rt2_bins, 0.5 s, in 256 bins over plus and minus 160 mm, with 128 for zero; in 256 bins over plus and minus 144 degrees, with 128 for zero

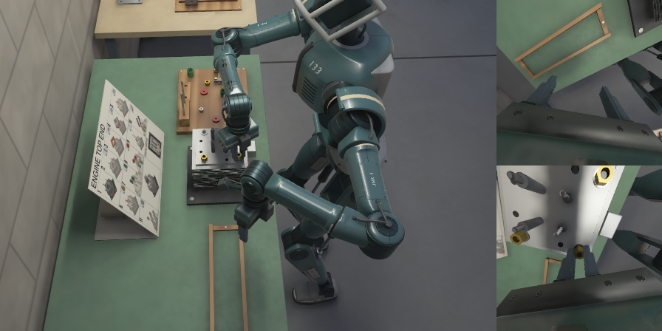R 329 107 147, 0 0 -100, -88 -48 0, 16. L 300 395 212, 0 -1 -100, -66 -75 1, 82. Base. Camera 367 1119 1382, -4 -62 -79, -100 6 1

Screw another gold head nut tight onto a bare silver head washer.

0 128 128 128 128 128 128 182 128 128 128 128 128 128 65 128 128 128
